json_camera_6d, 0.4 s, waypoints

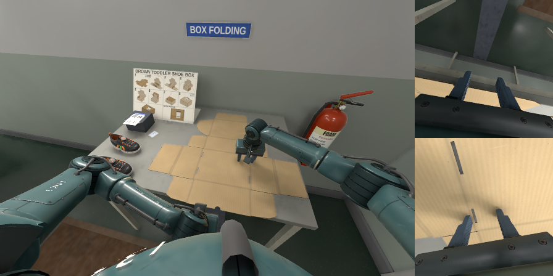R 177 100 670, 2 62 78, -99 -10 10, 50. L -17 270 500, 9 35 93, -98 -13 15, 50. Base. Head 9 41. Camera 532, 0 -75 -66
{"right": {"position": [0.177, 0.100, 0.670], "rotation": [-0.139, 0.776, -0.616, -0.990, -0.096, 0.102], "gripper": 0.050}, "left": {"position": [-0.017, 0.270, 0.500], "rotation": [-0.171, 0.927, -0.335, -0.981, -0.128, 0.147], "gripper": 0.050}, "base": [0.000, 0.000, 0.000], "head": [0.151, 0.720]}

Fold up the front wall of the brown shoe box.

{"right": {"position": [0.178, 0.110, 0.676], "rotation": [-0.142, 0.768, -0.624, -0.990, -0.099, 0.103], "gripper": 0.050}, "left": {"position": [-0.012, 0.249, 0.516], "rotation": [-0.171, 0.931, -0.323, -0.980, -0.129, 0.149], "gripper": 0.050}, "base": [0.000, 0.000, 0.000], "head": [0.150, 0.719]}
